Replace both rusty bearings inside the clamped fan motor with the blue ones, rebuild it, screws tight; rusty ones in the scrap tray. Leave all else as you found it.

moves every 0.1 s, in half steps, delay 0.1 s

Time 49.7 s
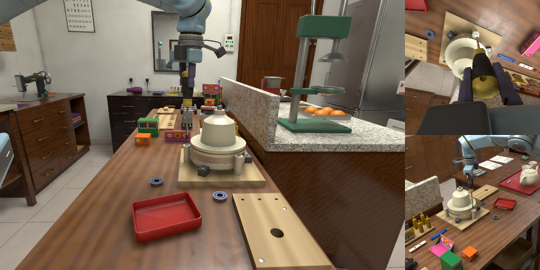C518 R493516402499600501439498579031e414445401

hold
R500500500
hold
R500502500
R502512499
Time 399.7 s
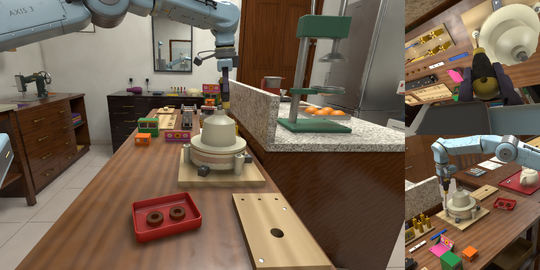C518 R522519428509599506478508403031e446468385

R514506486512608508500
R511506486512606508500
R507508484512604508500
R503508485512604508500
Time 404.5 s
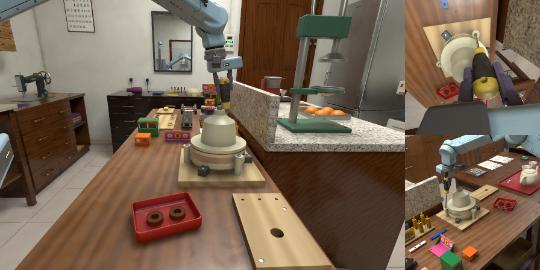C518 R516520425518598504598483498031e442453376

R504504515513584507500
R506504513511572507500
R507504512511566507500
R508504509511566504500
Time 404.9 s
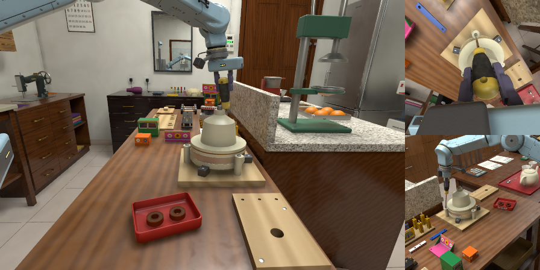C518 R517520427515599502582489444031e442457381

R509504508511566504500
R511504507511564504500
R499500498499486498500
hold
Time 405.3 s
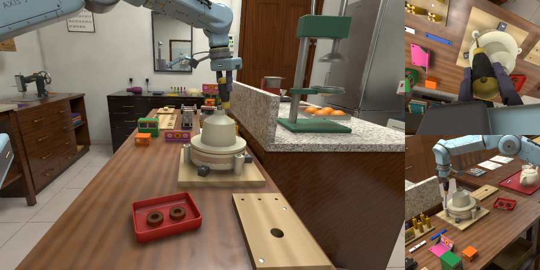C518 R518520428513599503559495419031e443460384

hold
hold
hold
R497504497
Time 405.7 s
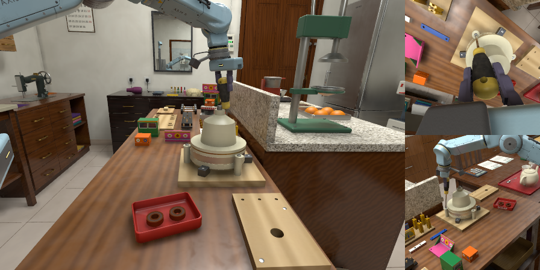C518 R517520428514599503571492430031e442458382

R495508497500504500500
R499508498503524503500
R504508502505544506500
R505508503506552508500
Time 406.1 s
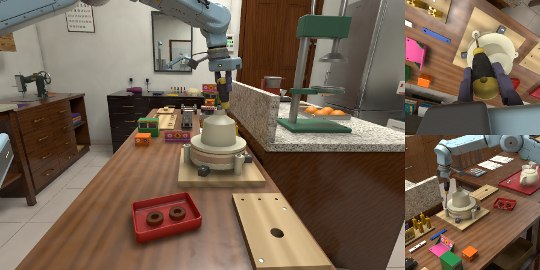C518 R517520428514599504564494423031e442457382

R504508502505548506500
R503508500504532505500
hold
hold
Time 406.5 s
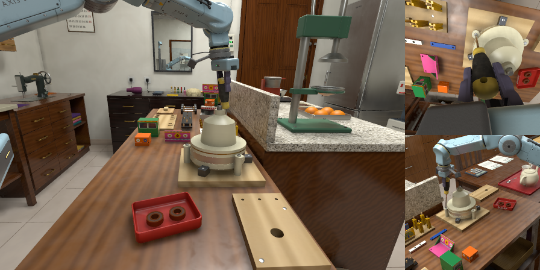C518 R518520428513599504542498409031e443460384

R499504498498500501500
R497498497498496501500
R495488497498496501500
R495474497
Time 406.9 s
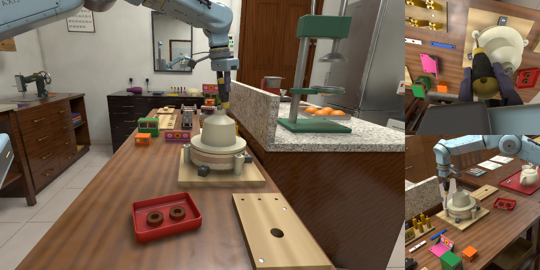C518 R518519428513599504544498410031e442459383

R492452496497498503500
R489436496497496505500
R479416496498492507500
R471402496496490508500
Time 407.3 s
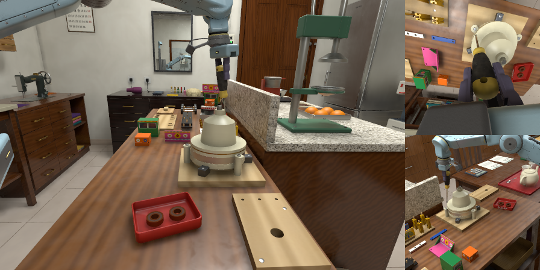C518 R515505427509600502547498412031e441456383

R458396493495488509500
R451398491495486509500
R443402487493486511500
R436402485492484512500
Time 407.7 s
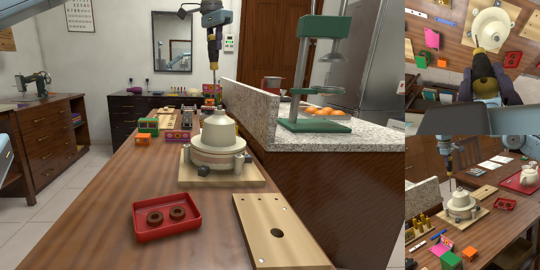C518 R505483425502600499555498416031e437450382

R431408484492482512500
R427414480491482515500
R420414475489480514500
R425422474489480514500
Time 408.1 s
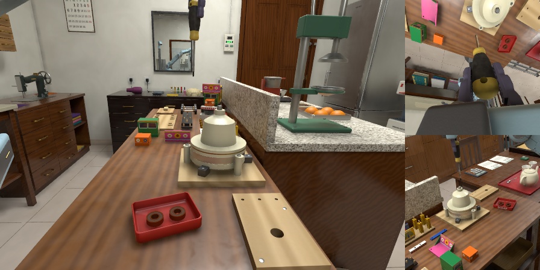C518 R489464421494599492566498424031e430442381

R429430476487480513500
R440442477490482510500
R462466485494488508500
R484488493497496503500
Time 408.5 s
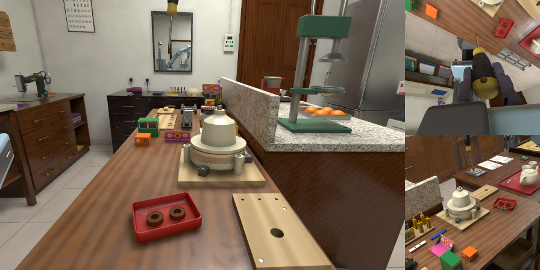C518 R477452417488598485574498433031e424436381

R499502498
hold
hold
hold
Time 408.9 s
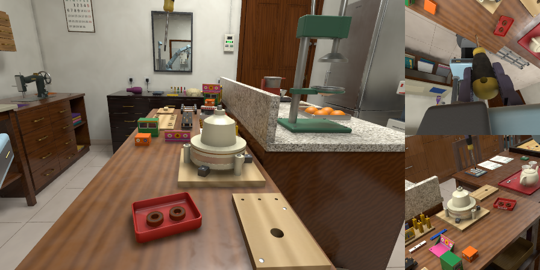C518 R476452416488598484574498433031e422434380

R499522498496496501500
R499544496494494502500
R497554497493494501500
R497556497491494502500
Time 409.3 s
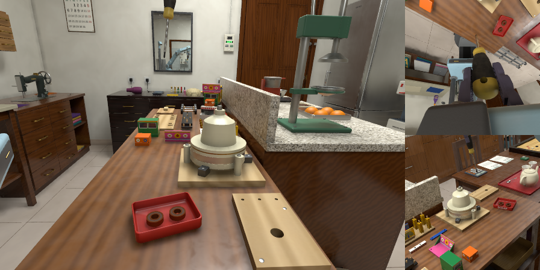C518 R477458415487597480576497435031e421433380

R499572496490490503500
R503596495487488503500
R505608493486488501500
R505610493486488501500
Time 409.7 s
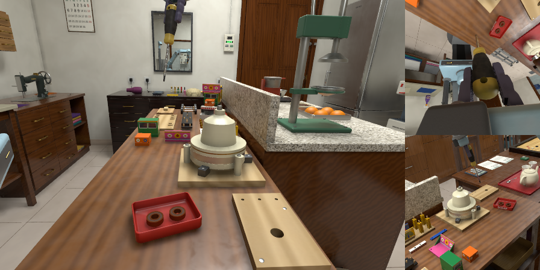C518 R477476414487595471581493442031e418431380

R508610494487490503500
R511614494487490503500
R515610496487490500500e526536520
R515608496487492500500
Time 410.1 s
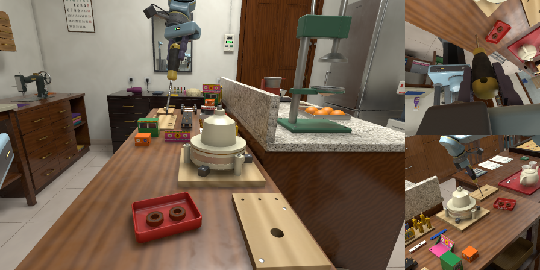C518 R479504413488591459586489450031e423438385

R516600500490494500500
R518588506493494501500
R517572512
R515554516
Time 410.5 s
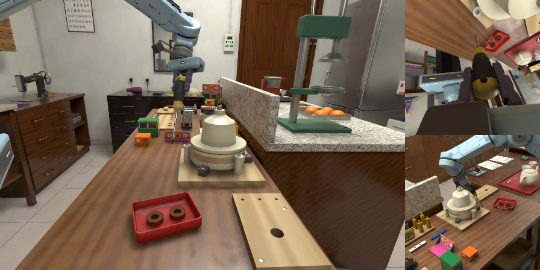C518 R483523414490588454588487455031e429448390

R514540517500500500500
R514528520
R517524525498500501500
R520526530496500501500
